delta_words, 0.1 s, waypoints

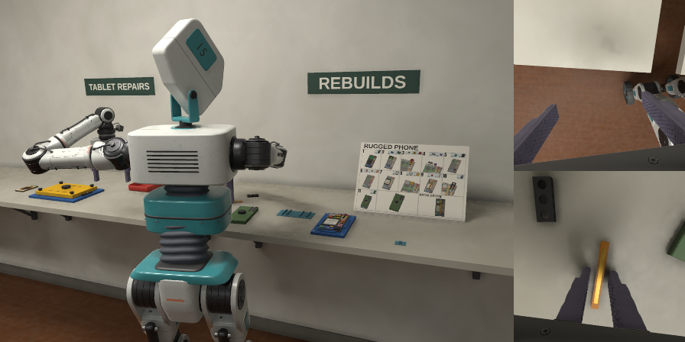R -140 603 1907, 0 100 0, -4 0 -100, 28. L -605 437 1729, 0 100 0, 98 0 -20, 128. Base. Camera 616, -1 24 97, 100 4 0

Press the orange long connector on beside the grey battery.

R up 1 tipaway 0 close 21 L right 0 B500500500
